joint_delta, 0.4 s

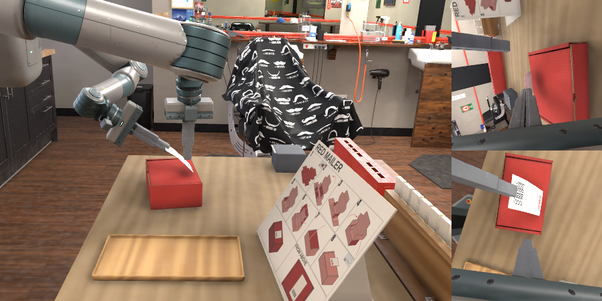R joints 78 17 -101 105 75 -71 0, 509 34 177, 0 14 -99, 100 2 0, 0. L joints 52 34 -117 138 -20 -109 17, 453 149 167, 84 1 -55, -55 -1 -84, 0. Torso joints 863. Base. Camera 346 -1201 594, 21 93 -31, 98 -21 3

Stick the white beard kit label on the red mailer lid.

R481432498432493504504500 L442508503448447539504499 T501 B500500500
